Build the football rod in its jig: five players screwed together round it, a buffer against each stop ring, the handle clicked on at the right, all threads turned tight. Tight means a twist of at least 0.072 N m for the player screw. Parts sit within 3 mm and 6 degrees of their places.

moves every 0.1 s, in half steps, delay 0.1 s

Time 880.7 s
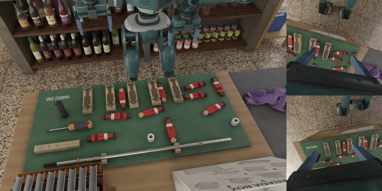C552 R451633439500600499598500521110e399577494 L546652445500600500598500521110e611609479

hold
B501498500
B505493501
B509486502
B514478504
B518472505
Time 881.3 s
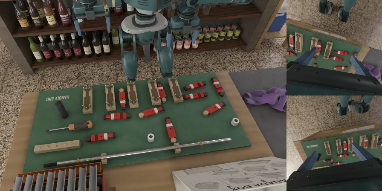C552 R448633436500600499598501521110e397577492 L543652442500600500598500522110e609609477

B521468505
B522466505
B522465505
B522466505
B520469505
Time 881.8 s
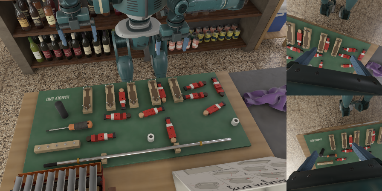C552 R436633420500600499597500523110e385577476 L531652428500600500597500523110e597609465

B517474504
B513479504
B509486502
B505493501
hold
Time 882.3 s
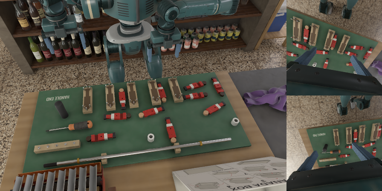C552 R427633409500600499597500524110e375577463 L522652419500600500597500525110e587609456

hold
hold
hold
hold
hold
hold
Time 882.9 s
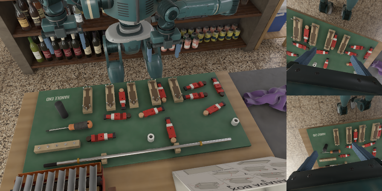C552 R428633409500600499597500524110e375578463 L523652419500600500597500525110e587609455

R498500500
R493498495498504498500
R486498489497512495500
R475496481496520491500
R466496475494526487500
R457498469493532484500
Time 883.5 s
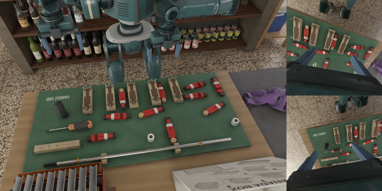C552 R425632407503600497599497517110e372580464 L523652419500600500597500525110e587609455

R449500466492536480500e465544522
R442506463492542478500
R438514460495546475500
R437526456497550471500
R439536454500550469500
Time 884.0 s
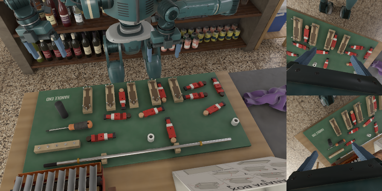C552 R411633398519597487596478483110e363593469 L523652419500600500597500525110e587609455

R448548452502550468500
R461562448506550467500e484598487
R478576443512546468500e497600475
R499582439516542468500e507600461 Le498500500
R524588435518538471500e520600449
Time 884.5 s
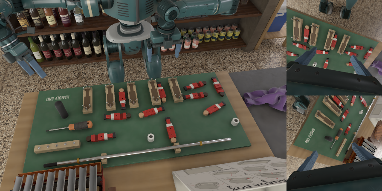C552 R399647385540589478569455443110e358618467 L522652419500600500597500525110e587609455

R554584429517532473500e533588435
R578584429521526477500e547578425
R601572429522522482500e561566416
R619560433521518488500e570548411
R630544435517512495500e578528411
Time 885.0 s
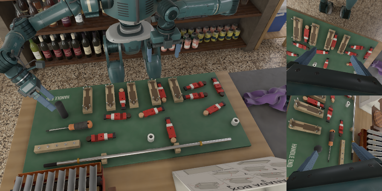C552 R411667369553582480541454421110e368640449 L522651419500600500597500525110e587609455

R639528441514510503500e588514409
R640516447513508508500e594496414
R623506462513506515500e589478425
R593500481516506523500e581464436
R556496496520510532500e570456450
